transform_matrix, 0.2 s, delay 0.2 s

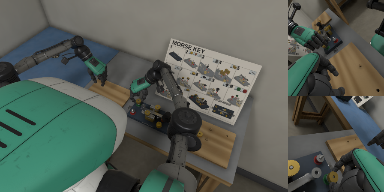R 520 86 52, 0 0 -100, -52 85 0, 10, tips 11 29 124, 18 64 125, 7 45 69, -10 42 61, -22 41 56. L 502 301 93, 0 0 -100, 6 100 0, 15, tips 15 -25 124, 15 -68 126, 6 -43 74, -10 -40 66, -21 -39 59. Base. Camera -45 -220 849, 58 28 -77, 44 -90 1
right matrix: -0.854 -0.520 -0.002 0.520 -0.520 0.854 0.000 0.086 0.002 0.001 -1.000 0.052; gripper: 0.010; thumb: 0.011 0.029 0.124; index: 0.018 0.064 0.125; middle: 0.007 0.045 0.069; ring: -0.010 0.042 0.061; little: -0.022 0.041 0.056
left matrix: -0.998 0.061 -0.002 0.502 0.061 0.998 0.004 0.301 0.002 0.004 -1.000 0.093; gripper: 0.015; thumb: 0.015 -0.025 0.124; index: 0.015 -0.068 0.126; middle: 0.006 -0.043 0.074; ring: -0.010 -0.040 0.066; little: -0.021 -0.039 0.059
base: 0.000 0.000 0.000

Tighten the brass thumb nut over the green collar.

right matrix: -0.855 -0.519 -0.002 0.520 -0.519 0.855 -0.001 0.086 0.002 0.000 -1.000 0.052; gripper: 0.016; thumb: 0.016 0.025 0.124; index: 0.015 0.069 0.125; little: -0.021 0.041 0.056
left matrix: -0.998 0.061 -0.002 0.502 0.061 0.998 0.005 0.300 0.002 0.005 -1.000 0.093; ring: -0.010 -0.040 0.065
base: 0.000 0.000 -0.001
